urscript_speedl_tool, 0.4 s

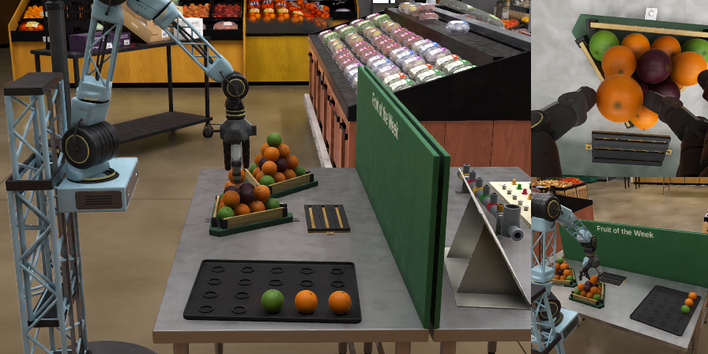R -95 664 2303, 1 100 -1, -3 1 100, 51, tips 0 -38 176, 30 94 176, 0 36 178, -30 103 173. Base. Camera 845, 0 28 96, 100 1 0

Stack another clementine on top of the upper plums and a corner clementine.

speedl(in_tool([0.004, 0.164, 0.017, 0.00, 0.02, 0.02]), a=5)
rq_move(195)
set_thumb([0.000, 0.000, 0.000])
set_index([0.000, 0.000, 0.000])
set_middle([0.000, 0.000, 0.000])
set_ring([0.000, 0.000, 0.000])
set_base([0.000, 0.000, 0.000])
